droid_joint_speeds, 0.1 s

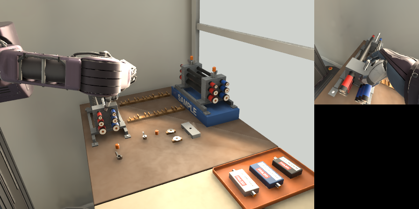R joints 84 38 -105 110 117 -47 -27, 349 -1 124, -38 0 -92, 2 100 0, 33, tips 13 16 104, 20 61 106, 6 62 105, -8 36 47, -18 35 43. Torso joints 699. Base. Camera 284 -857 529, 28 85 -44, 94 -34 -7

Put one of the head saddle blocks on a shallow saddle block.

[0.01, 0.00, 0.00, 0.01, -0.01, 0.01, 0.01, 0.49, -0.005, -0.026, 0.000, -0.007, 0.028, 0.000, 0.000, 0.027, 0.000, 0.000, 0.000, 0.000, 0.000, 0.000, 0.000, 0.000, 0.000, 0.000, 0.00]
